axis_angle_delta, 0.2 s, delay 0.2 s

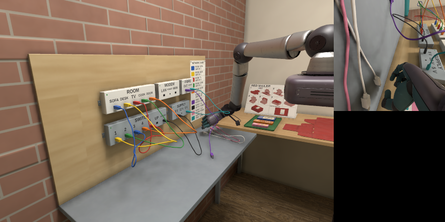R 622 -209 862, 74 -10 -67, 14 99 1, 14, tips 17 26 106, 17 67 107, 6 43 74, -10 40 66, -21 39 60. Base. Camera 56 868 1278, 61 -75 -24, -78 -62 -4

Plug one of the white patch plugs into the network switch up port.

position: 0.1 0.4 -0.4; gripper: 1.4; thumb: 0.0 0.0 0.0; index: 0.0 0.0 0.0; middle: 0.0 0.0 0.0; ring: 0.0 0.1 -0.1; little: 0.0 0.0 0.0
